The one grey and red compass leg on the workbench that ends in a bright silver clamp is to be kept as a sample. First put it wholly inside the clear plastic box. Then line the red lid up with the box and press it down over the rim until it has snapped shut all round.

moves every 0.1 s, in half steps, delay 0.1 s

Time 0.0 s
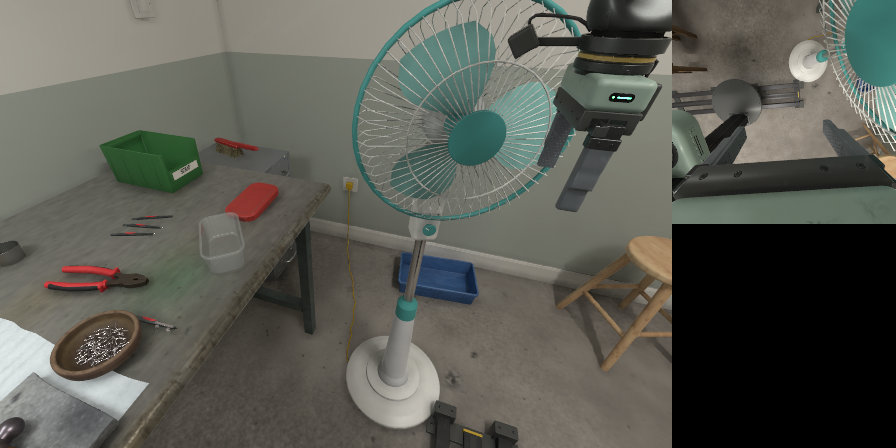C536 R572547337500600500533500594110e557449257

hold
R500506500
R500518500e500518500
R500534500e500536500
R500546500e498544501
R500550500e500544503
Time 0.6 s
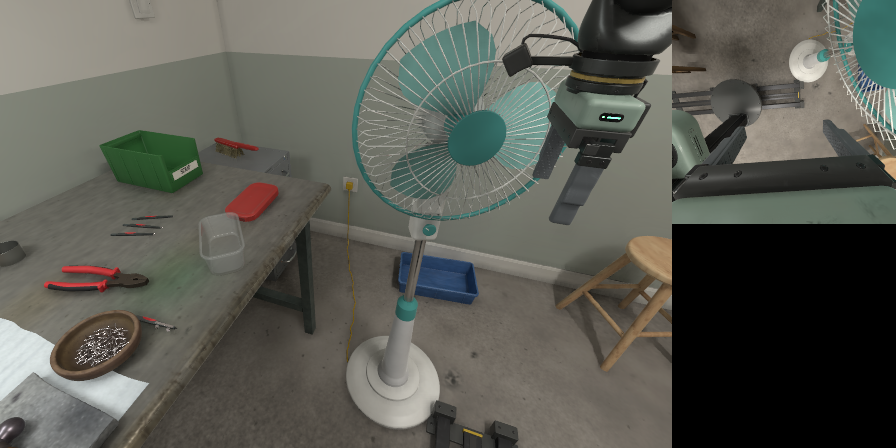C536 R572555337500600500533500594110e556455257

R500546500e500542503
R500540500e500540500
R500538500e502540499
R500530500e504538495
R500514500e501524494
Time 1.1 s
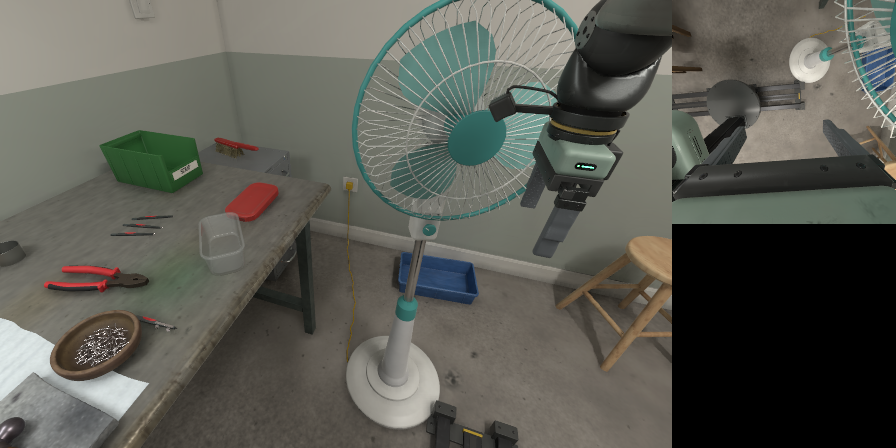C536 R572566337500600500533500594110e557467257

hold
hold
hold
hold
R467504499500500500490
R432508498500500500477
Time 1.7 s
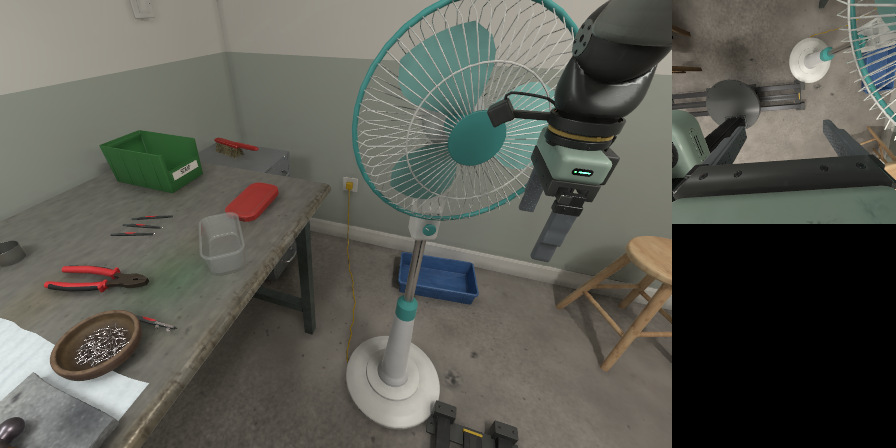C536 R571566337500600500533500594110e556467257

R409510497500498500500
R400512499500498500486
R394512498500498500500
R394512498500498500487
R394514498
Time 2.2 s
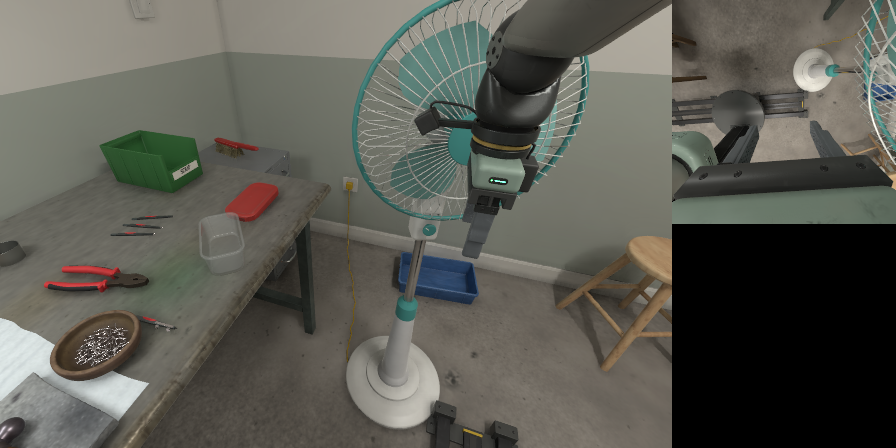C536 R544569336500600500532500595061e550468257

R394516498500498500486
R394518498
R394518498501498502486
R394520498
R396522497498498501494
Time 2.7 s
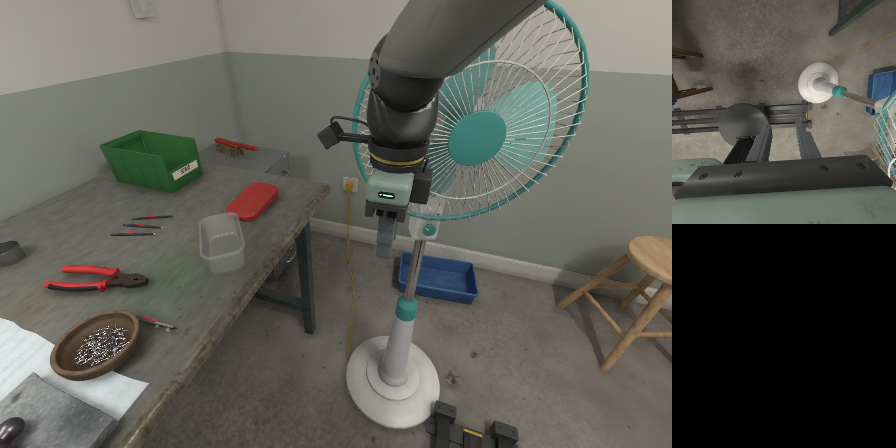C536 R514574336500600500530499595032e538472261

R397524499
R397524499
R397526499501498502500
R397528499
R397530499
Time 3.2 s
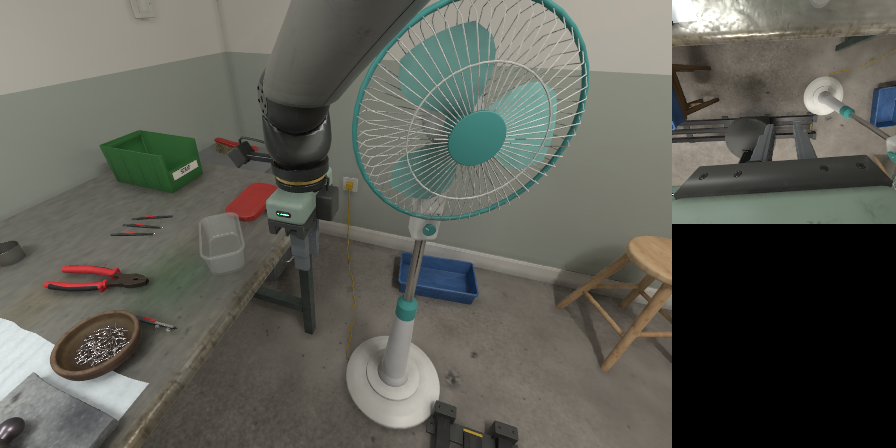C536 R485581336500600500529500596026e524480268

R399532497
R400532499501498502500
R400534499
R399536497500498500500
R400538499
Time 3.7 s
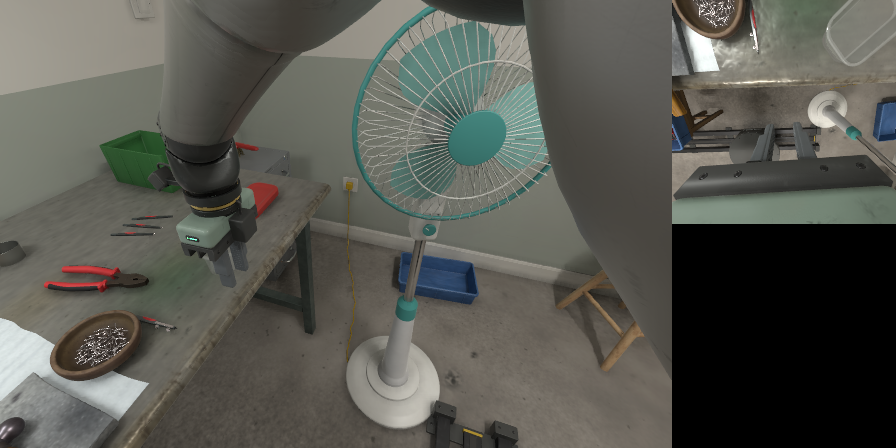C536 R457590335500600500528500596026e507494273

R402538498501498502500
R404538498501498502500
R410534499
R422530498
R443522500
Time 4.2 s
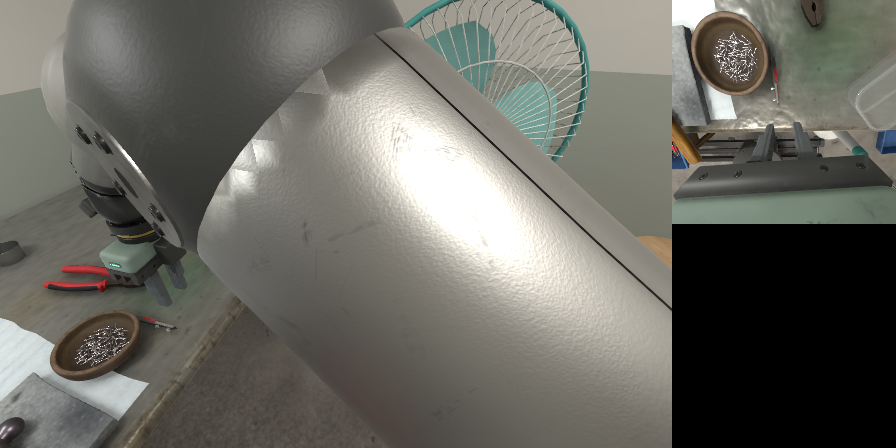C536 R431600335500600500527500596026e492514277

R462514498
R480508500
R494502499500498500500
hold
hold
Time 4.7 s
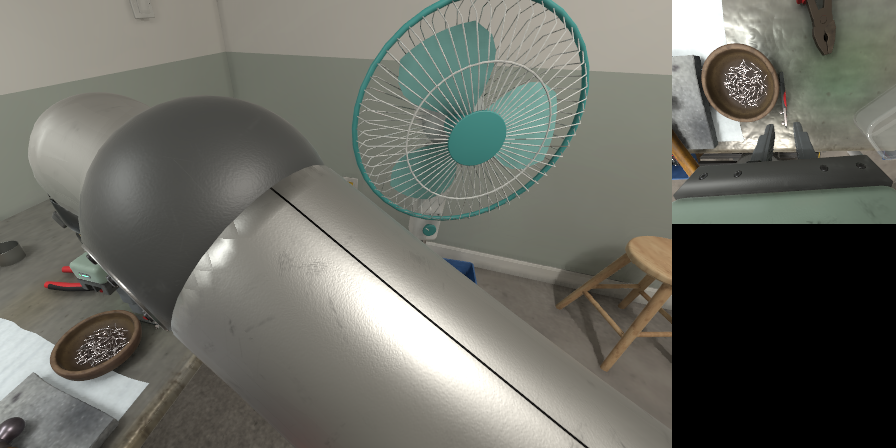C536 R423602335500600500526500597026e490520278

R501528502
R502556499501502502500
R502564499
R500552500
R500542500
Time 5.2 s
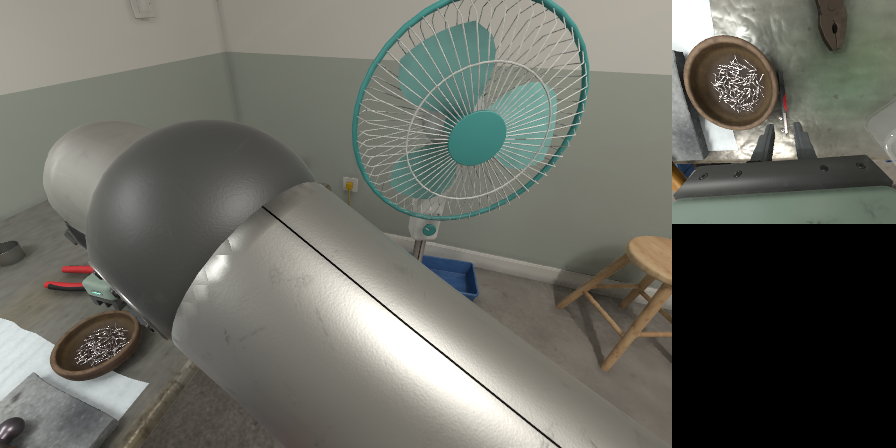C536 R424613335500600500527500596026e488524279

R500526500
R502512499
hold
hold
R498500501500500500474
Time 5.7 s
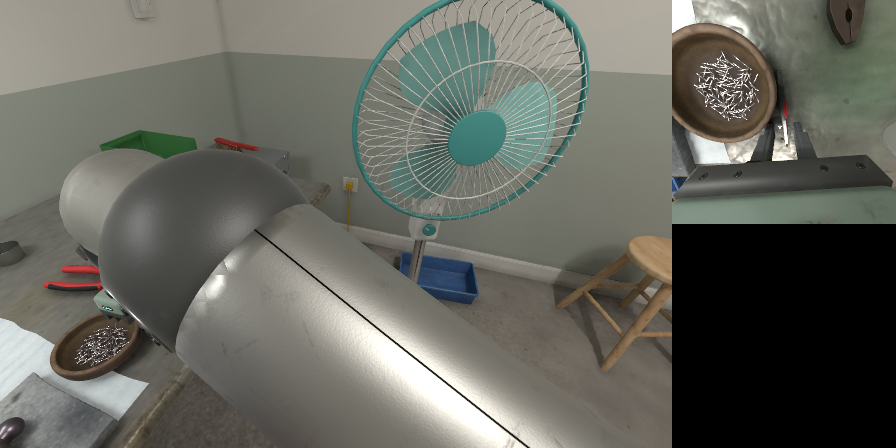C536 R424619335500600500527500596026e487526280

hold
R500500500
hold
hold
hold
R500466500
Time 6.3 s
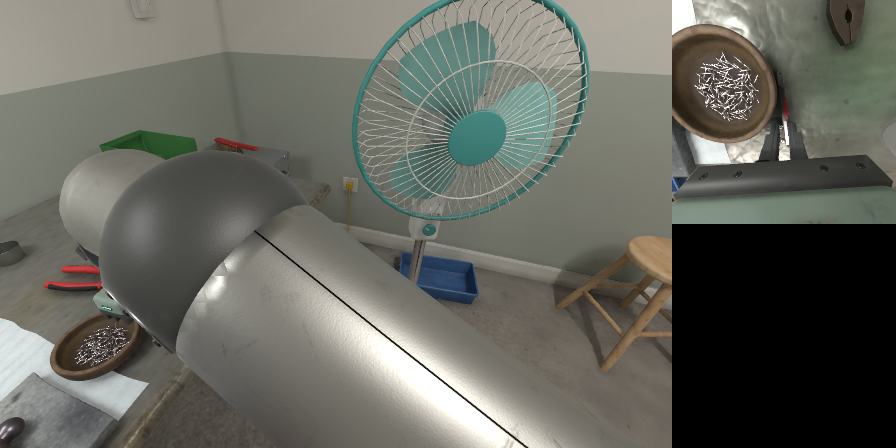C536 R424619335500600500527500596012e487526280

R500430500
R502408499500504500500
R502410499500510500500
R500436497500522500500
R499470498499532498500
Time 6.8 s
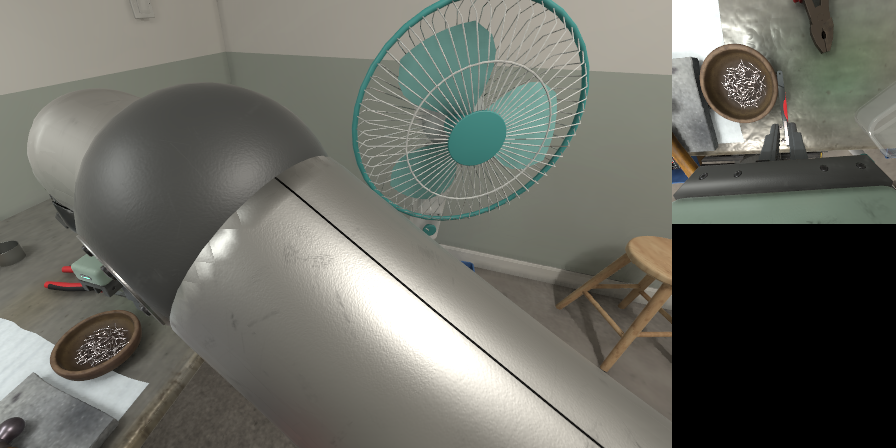C536 R424599335499600501532500595012e491516277

R498492497499536498500e492502489
R502498496500538500500e492498486
R501500494500538500500
R500502497500536500500
R499502498500536500500
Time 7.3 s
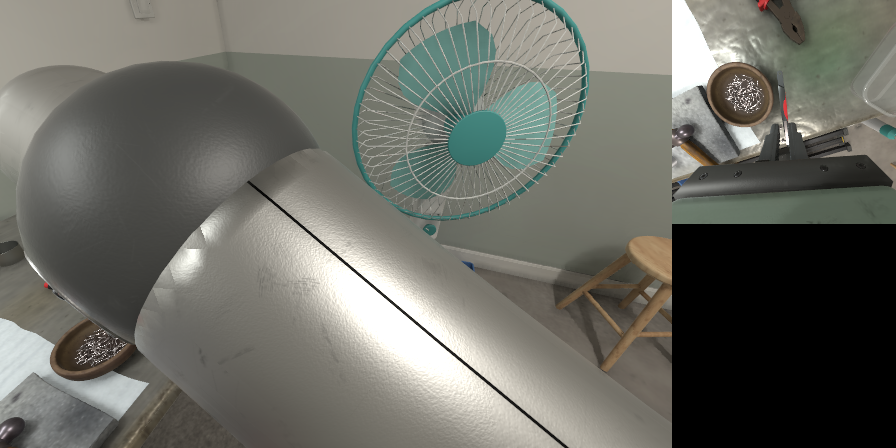C536 R424597333500600500564500577012e489517274

R499502496500536500500
R500500497500536500500
R500500497500536500500
R500502497500534500500
R500502497500528500500
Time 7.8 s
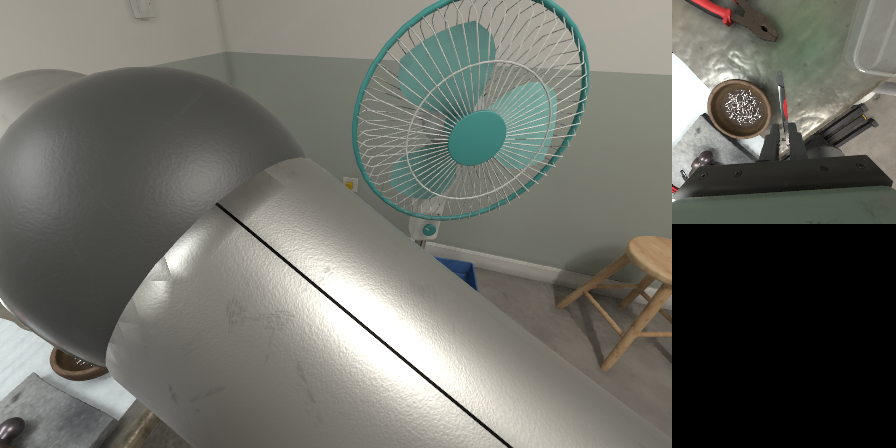C536 R424597333500600500585500553012e488517273

R500502497500520500500
R499502498500514500500
R500500500500508500500
hold
hold
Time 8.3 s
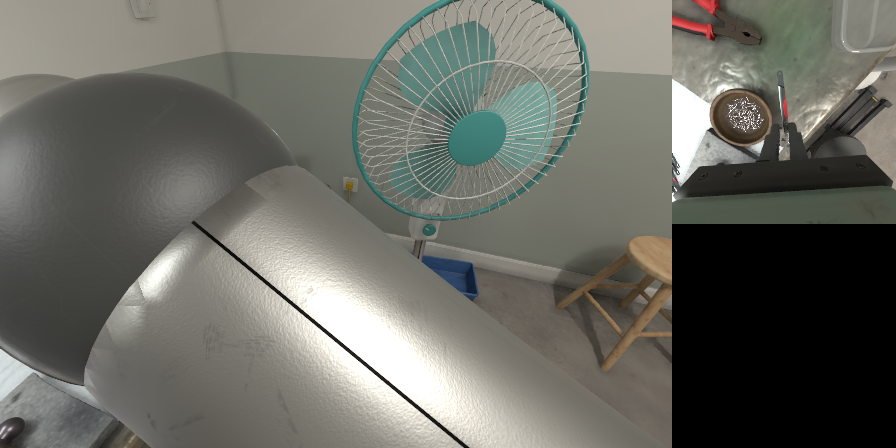C536 R424597332500600500593500537012e487517272

hold
B500497500
B500486500
B500472500
B500459500
B500450500
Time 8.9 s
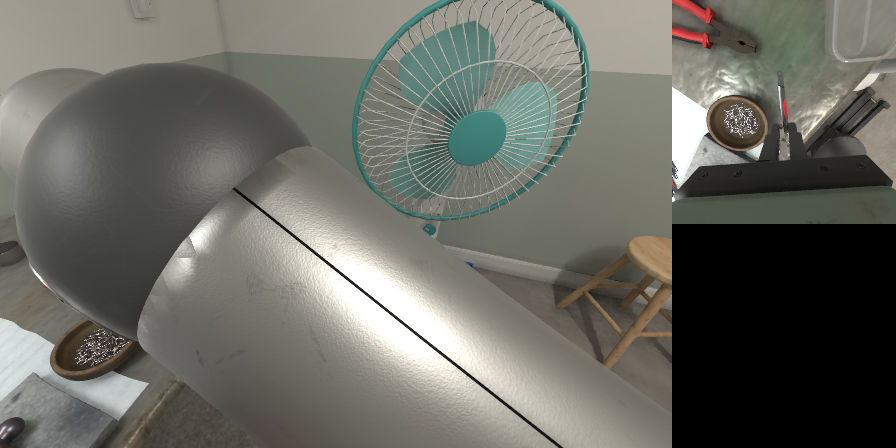C536 R427597340500600500593500537012e491517282

B500443500
B500441500
B500443500
R499500498 B500450500
B500459500
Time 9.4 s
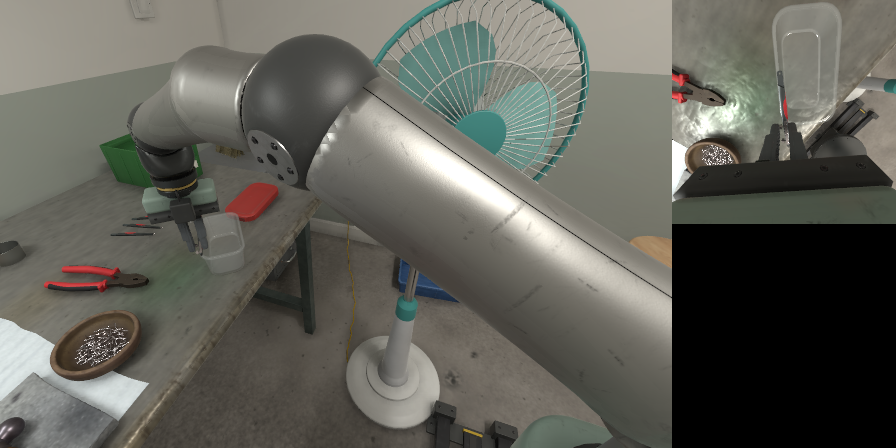C536 R437597370500600500593500537012e501517312

B500471500
B500485500
hold
hold
hold
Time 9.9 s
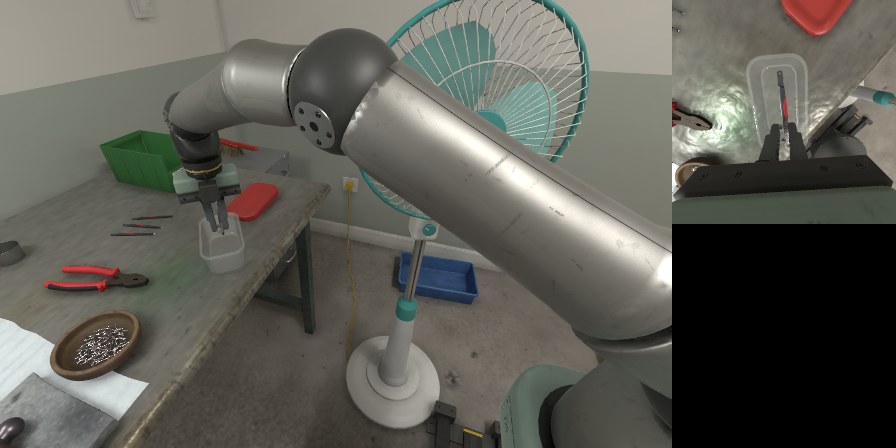C536 R440597380500600500593500537012e504517319

hold
hold
R499524498
R498550497
R498562497
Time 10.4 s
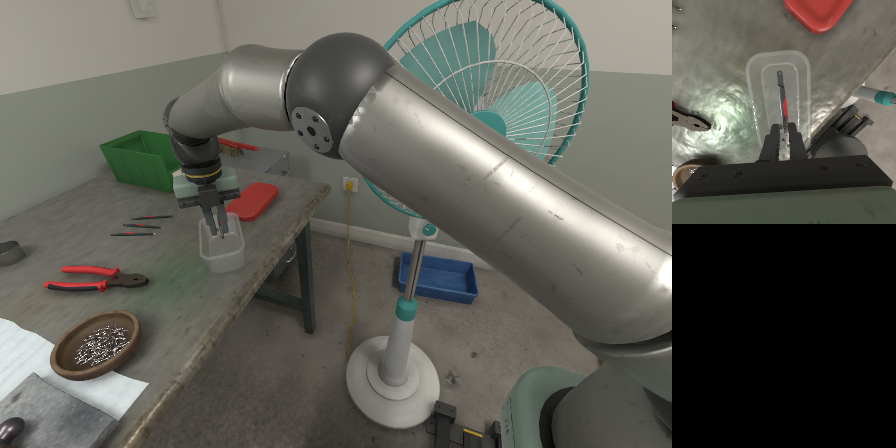C536 R440603379500600500593500537012e503519320

R499560498
R499554498
R500540500
R500528500
R500520500
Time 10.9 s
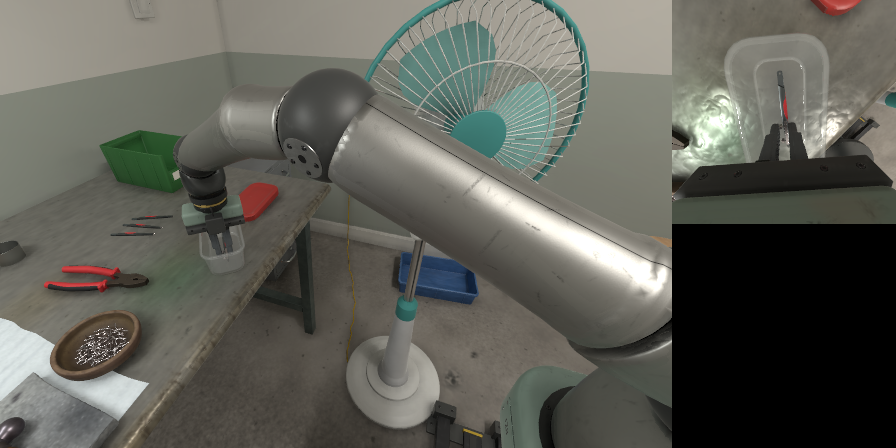C536 R440616379500600500593500537012e501525321

R500512500
R500504500500500500512
hold
hold
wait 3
R500468500
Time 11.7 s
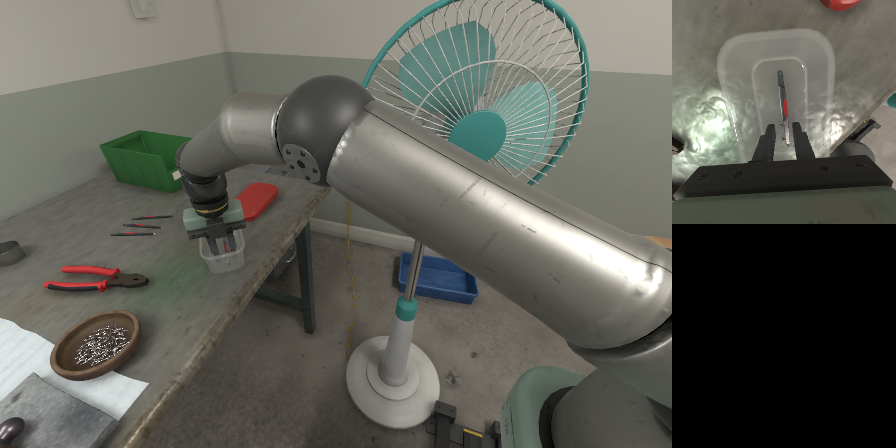C536 R440617379500600500593500537024e501525321

R500432500
R498408501501502502500
R498406504503506500531
R492432516510516503500
R485464526516524505540
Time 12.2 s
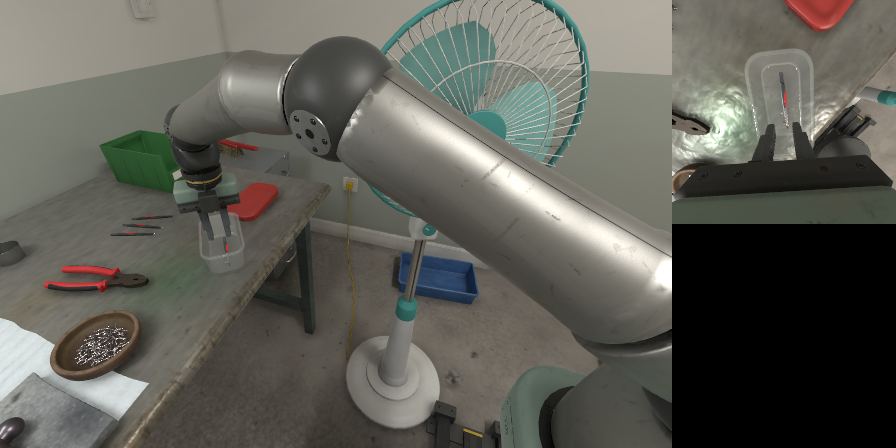C536 R439597380499600502594500534050e504516318

R482490530519528506529
R484500532519530506535
R484506532519530506500
R484508532521530505500
R482508530521530502500
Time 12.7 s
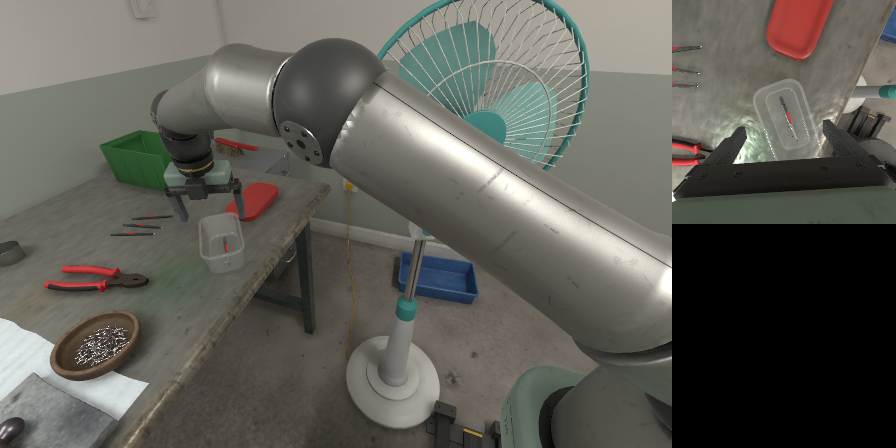C536 R435595389497598521600501506110e500520315

R485510531520530500500
R486510528520530500500
R486510528520528500500
R487510527520526500500
R492508523517524500500
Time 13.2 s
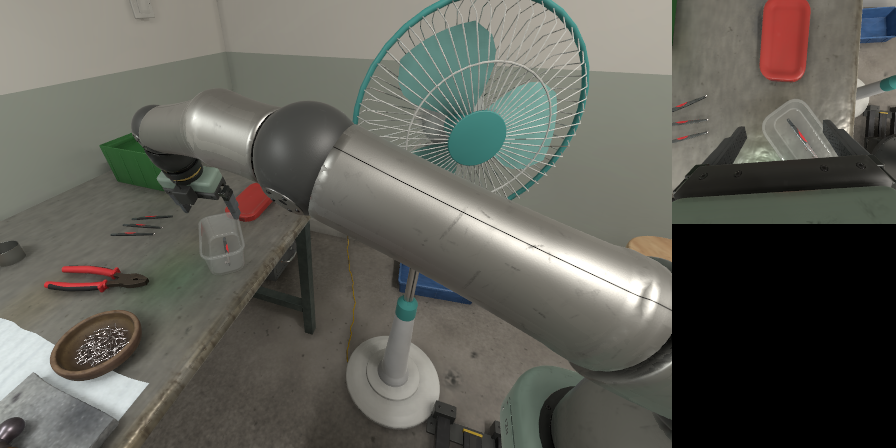C536 R431598397506592539597503478110e495534315

R493504518512518499500
R497504512507510500500
R498504507506504501500
R497500500
R499500498500500500500
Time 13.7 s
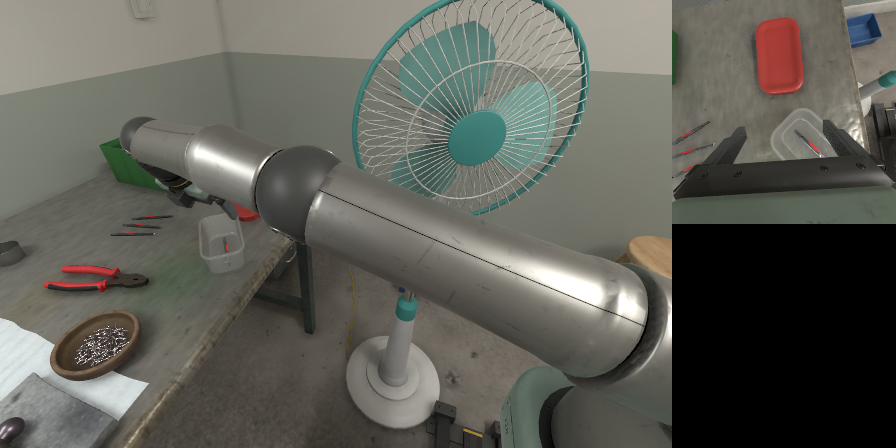C536 R429599400511588546594506467110e494541318

hold
hold
B500492500
B500476500
B500461499
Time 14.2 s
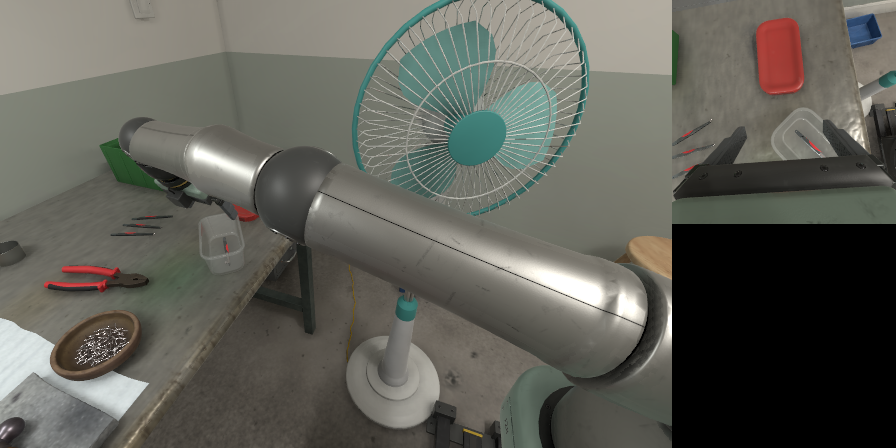C536 R430599402511588546594506467110e495540322

B499452499
B499451499
B501456499
B501467499
B499483500
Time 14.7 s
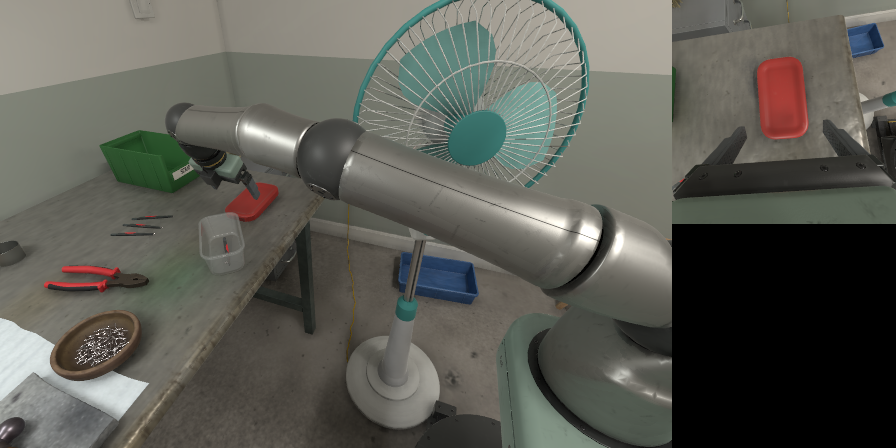C536 R439599427511588546594505466110e504541345

hold
hold
hold
hold
hold
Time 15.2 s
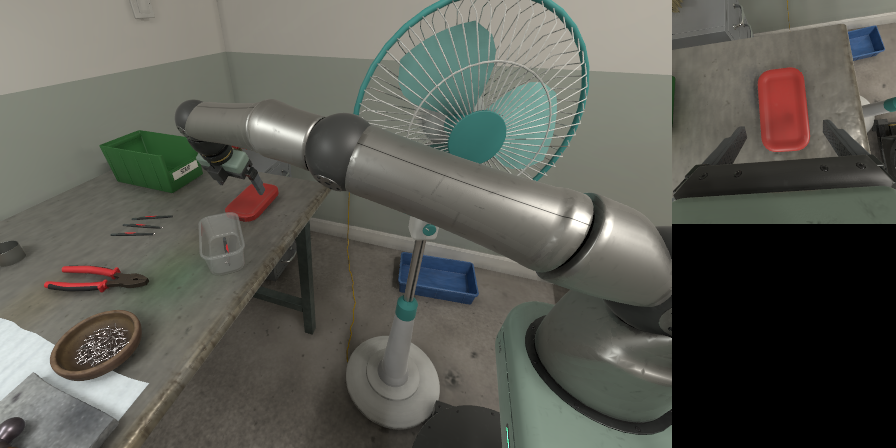C536 R440599428511588546594506466110e504540346

R499530513498500501500
R501558524
R503568525498498501500
R501558514
R500546507
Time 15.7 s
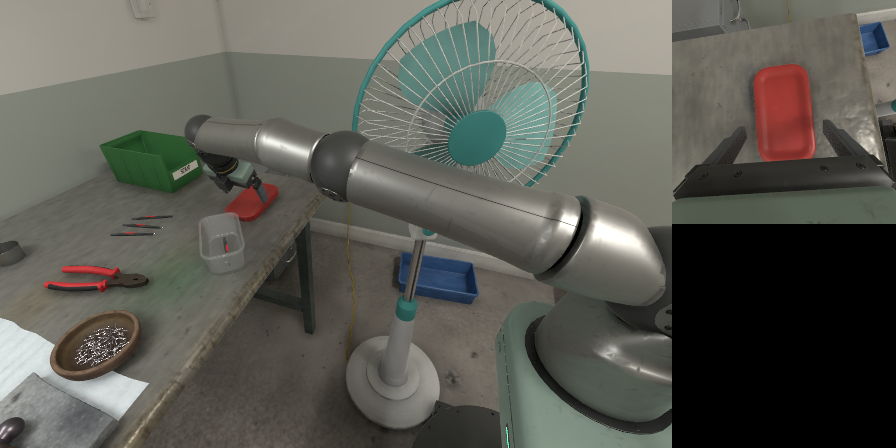C536 R440611433510589545594506467110e506551352

R500534503
R499514498
hold
hold
R500500500500500500460
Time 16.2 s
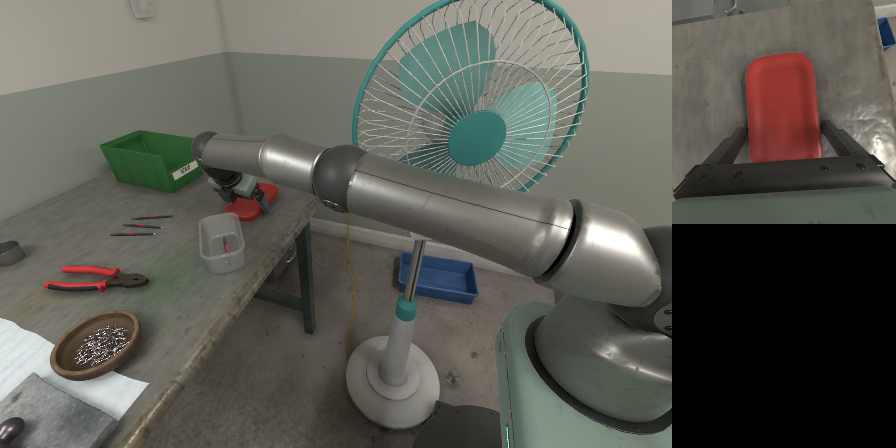C536 R440617433510589545594506467110e506553352

R500500500500500500460
R500500500500500500460
R500500500500500500490
R500500500500500500490
R500500500500500500490
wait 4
R500468497
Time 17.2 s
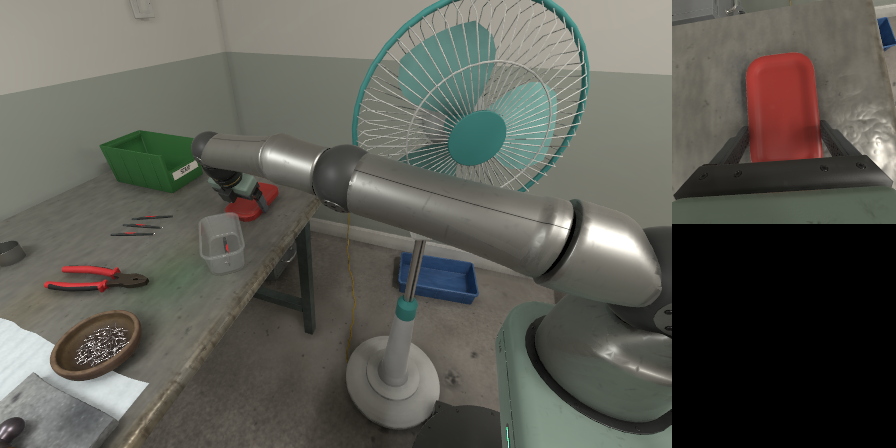C536 R440617433510589545594506467097e506553352

R501436492
R500414480500498500500
R502414469500494500500
R501430450497484500500
R501458434497472500500
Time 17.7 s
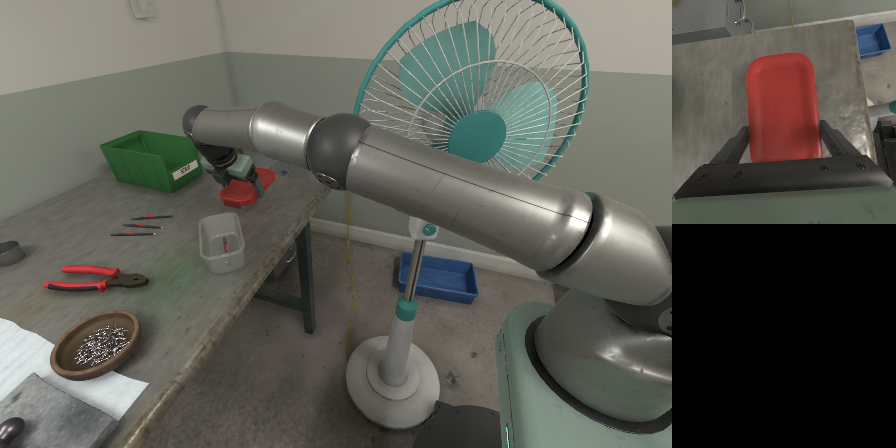C536 R440600429508589545595507470097e504538345

R500482433497466500500
R502494432497466500500
R501502434497466500500
R500504433497464500500
R500504436497466500500
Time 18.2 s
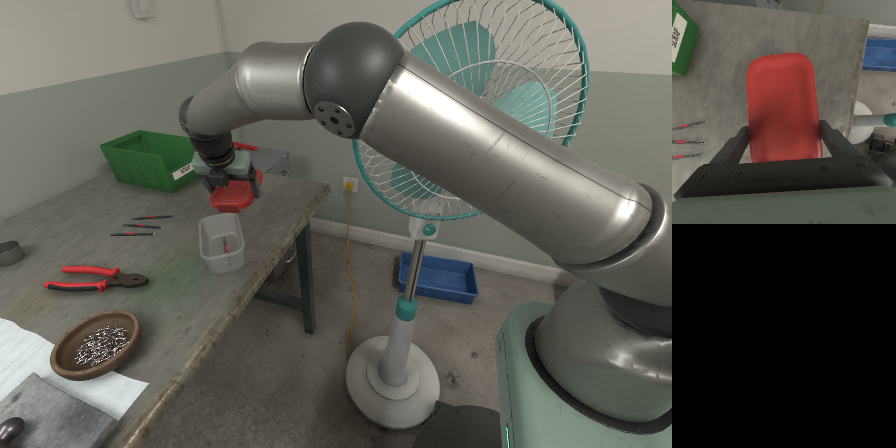C536 R440595409493590543600506504097e509511325

R500506436497466500500
R501506440497468500500
R501506450497474500500
R500506463497482500500
R499504476497488500500
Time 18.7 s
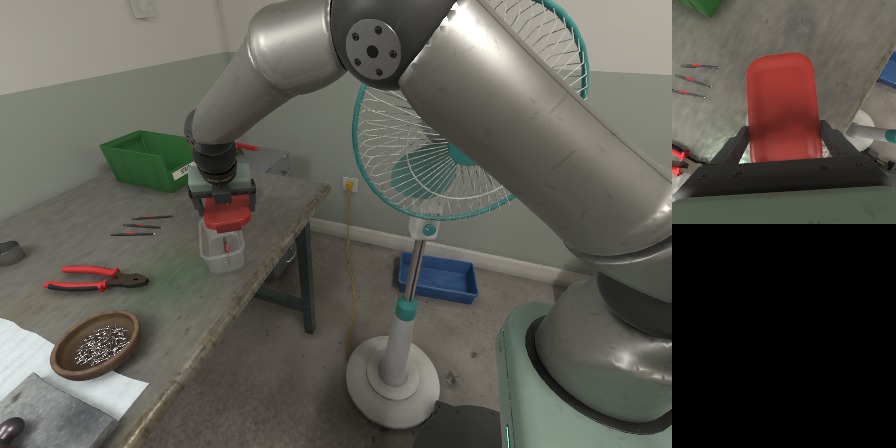C536 R440596393481591537594506532097e514501320

R501502487499494498500
hold
R500498500500500500500
hold
R500500497498500501500
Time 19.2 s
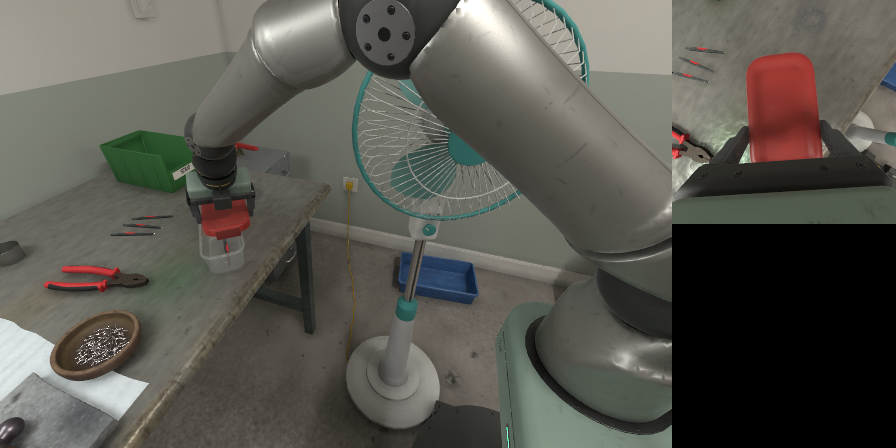C536 R440597390480591536593506536097e515501320

R499508478495498506500
R500514460490498510500
R501514457490498510500
R501512467492498506500
R500510480495500504500
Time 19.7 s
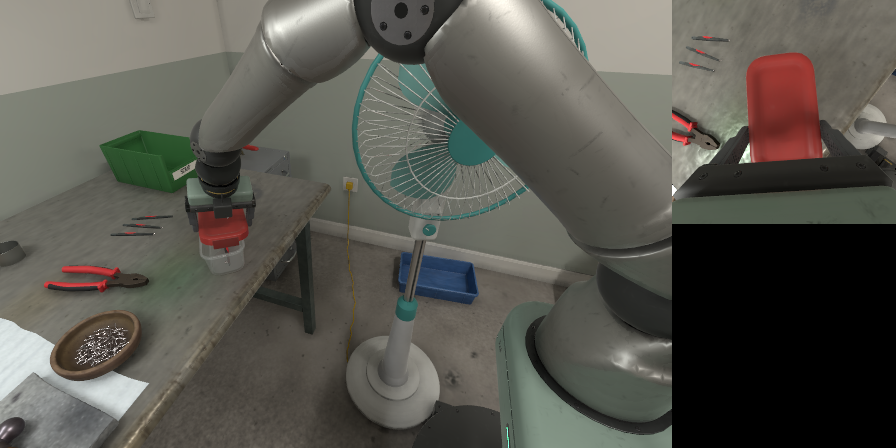C536 R440599383474592529592514537097e518497320

R498510491
R497508492
R497504492
R497502492
R498502494
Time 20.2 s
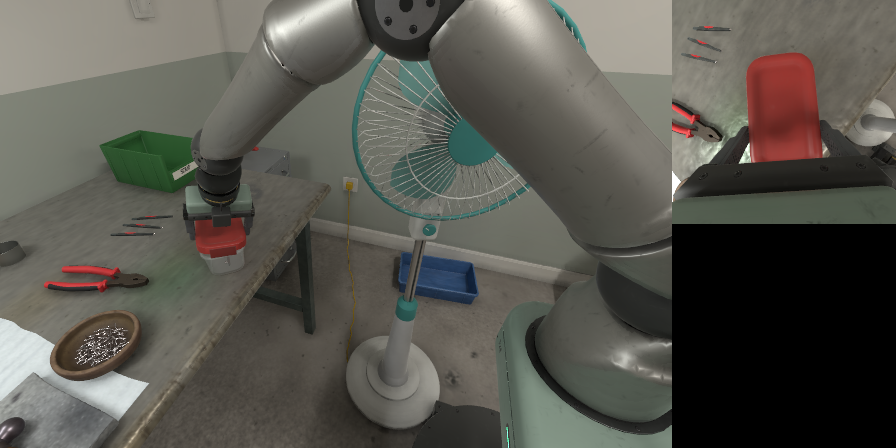C536 R440601380473592528592516536097e517497320

R498502494503500498500
R498504494505500496500
R496506495505500494500
R499506498505500494500
R498506497506500495500
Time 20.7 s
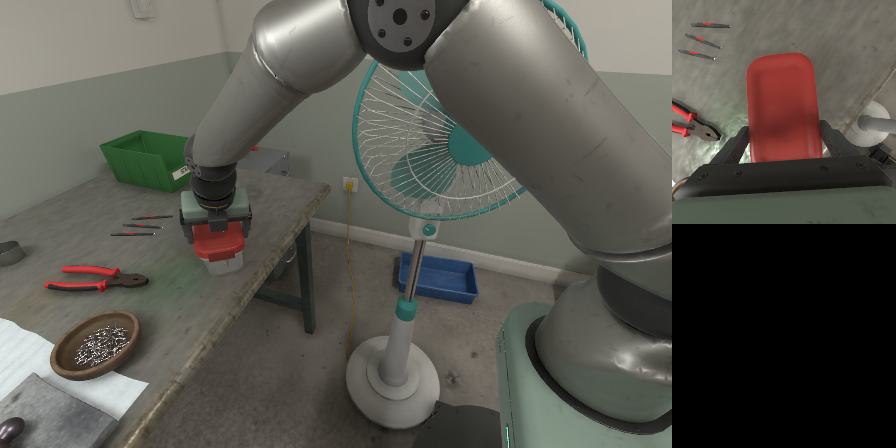C536 R439602378476592531592511537097e515500316

R499506498506500495500
R499508498506500495500
R500508500505500496500
hold
R500502500
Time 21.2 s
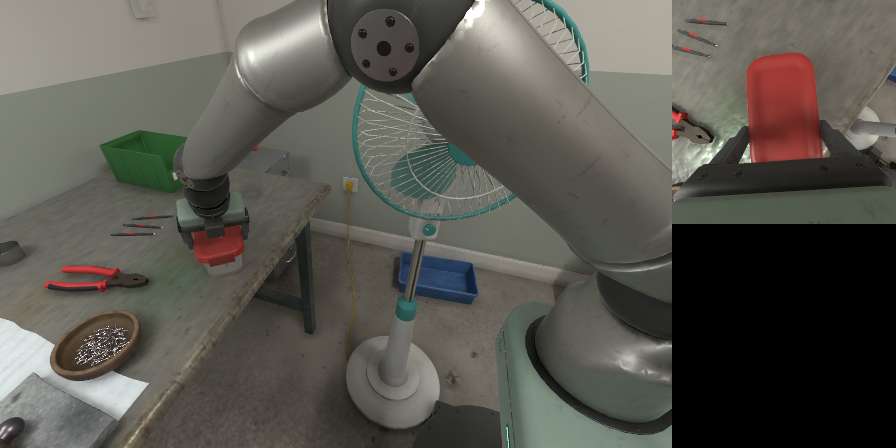C536 R439604378480591536593506537097e513502313

hold
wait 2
R500504500
R500510500
R500514500
R502516499
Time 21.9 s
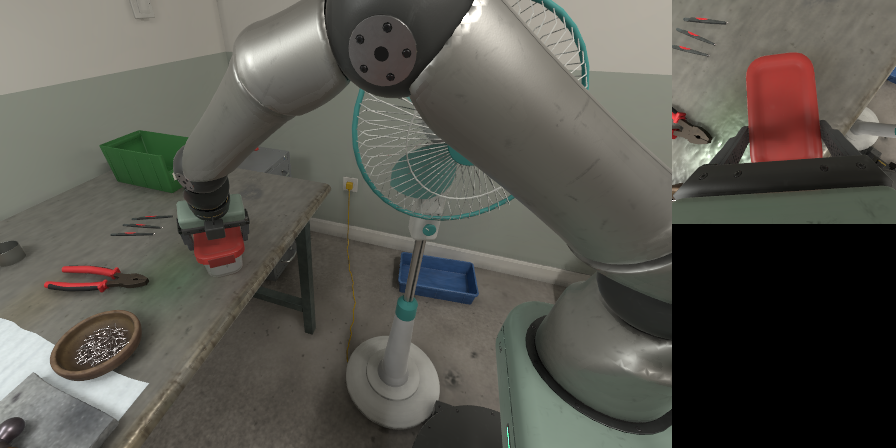C536 R439605378479591536593506537097e512502312

R502520499
R500526500
R498502501500500500500
R499502498
hold
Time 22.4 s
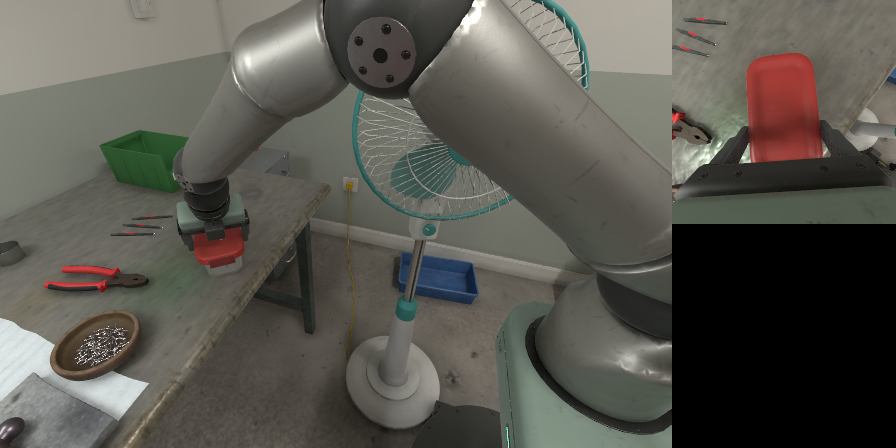C536 R439605378480591537593506537097e512503312

hold
hold
hold
R500502500500500500513
hold
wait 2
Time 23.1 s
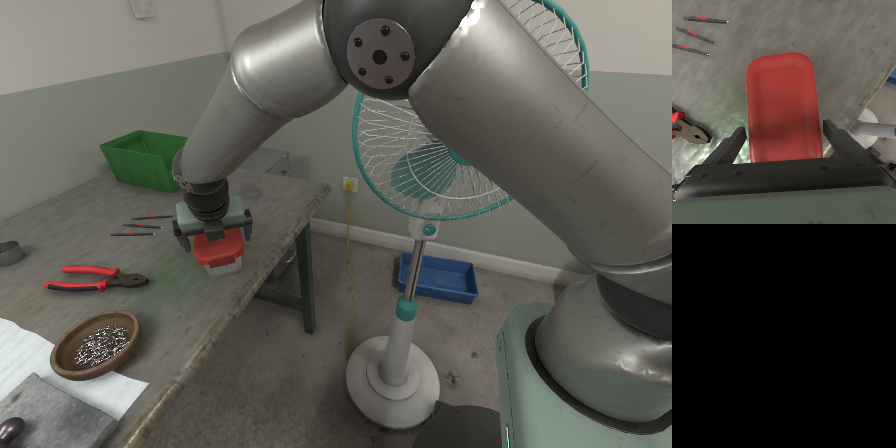C536 R439605378480591536593505538110e512503312

hold
R502484499
R502460499
R502440496
R502428493
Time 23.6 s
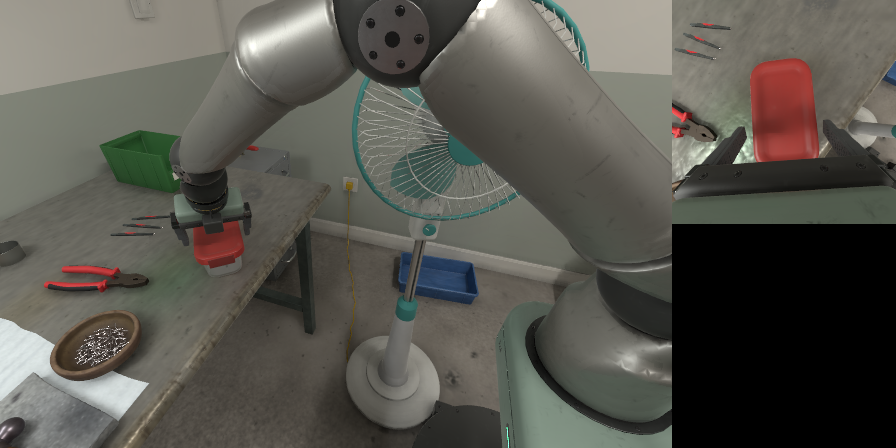C536 R439597377480591536593506537110e515499311

R506428491
R506434491
R504448495499500498500
R502464496
R500480497
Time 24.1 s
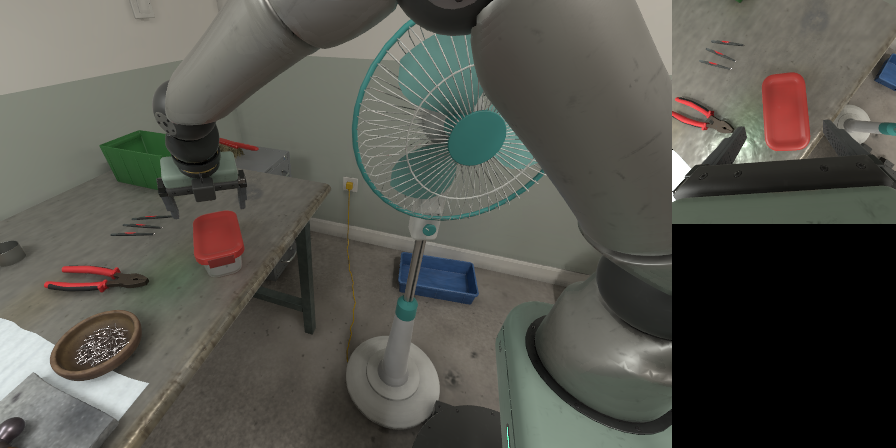C536 R440581376480591536593505538110e522492309

R500492497
hold
hold
hold
hold
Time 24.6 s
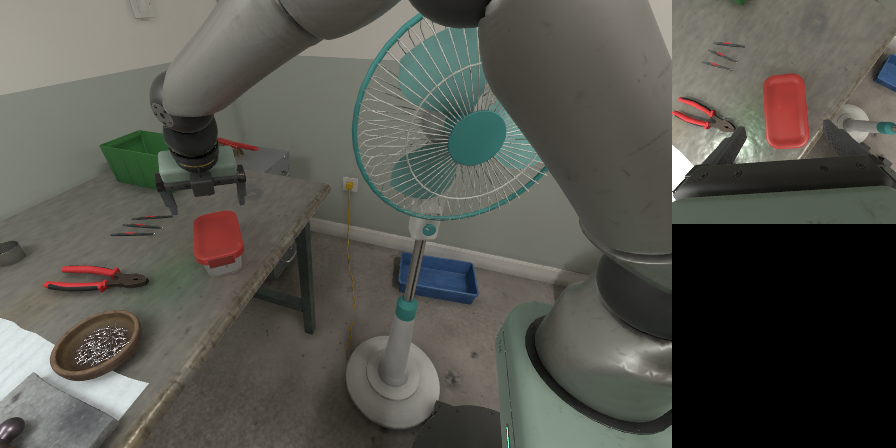C536 R440580375480591536593505538110e522491309

hold
hold
hold
hold
hold
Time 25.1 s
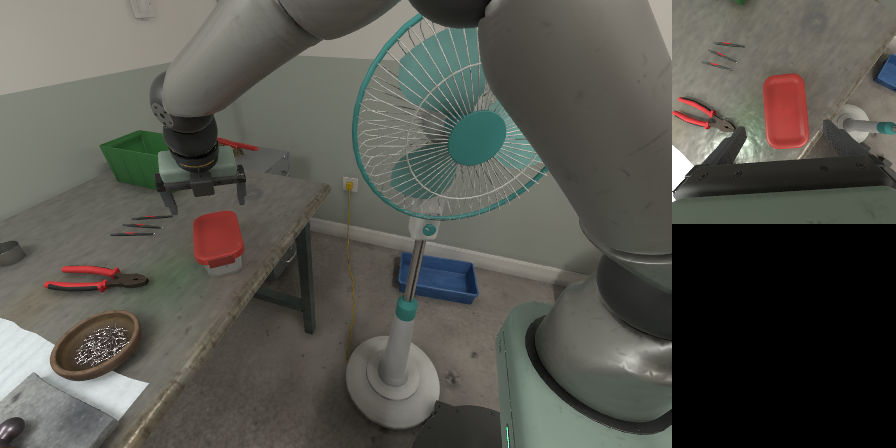C536 R440580375480591536593505538110e522491309

done
